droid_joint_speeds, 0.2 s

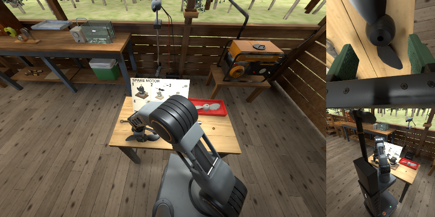R joints -65 40 105 -1 35 -37, 255 409 71, 1 0 -100, -98 -21 -1, 80. Torso joints 512. Base. Head 17 53. Camera 11 188 752, 57 18 -80, 29 -96 0

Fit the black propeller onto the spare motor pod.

[0.00, 0.02, 0.01, 0.00, -0.02, 0.00, 0.15, 0.000, 0.000, 0.000, 0.00, 0.00, 0.00]
